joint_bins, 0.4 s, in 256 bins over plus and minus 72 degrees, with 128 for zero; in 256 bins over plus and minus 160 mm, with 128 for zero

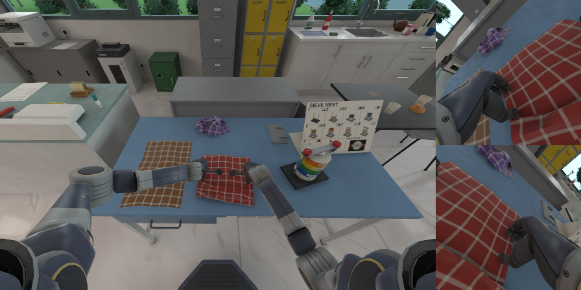R joints 32 18 -54 77 -4 -54 30, 538 -152 815, 1 0 -100, 100 -7 1, 46, tips 15 16 124, 21 77 126, 4 77 125, -13 77 122, -28 79 109. L joints 24 59 -111 70 22 -46 80, 556 75 816, 2 0 -100, -100 6 -2, 45, tips 14 -16 125, 21 -76 126, 5 -77 125, -13 -77 122, -28 -79 110. Torso joints 681. Base. Head 0 48. Camera 110 0 1540, 67 0 -74, 0 -100 0

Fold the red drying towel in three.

128 128 128 128 128 128 128 38 129 146 124 128 118 126 128 121 127 128 123 128 128 123 128 128 128 128 128 128 128 128 45 129 112 125 128 137 127 128 134 127 128 133 128 128 133 128 128 128 128 128 128 128
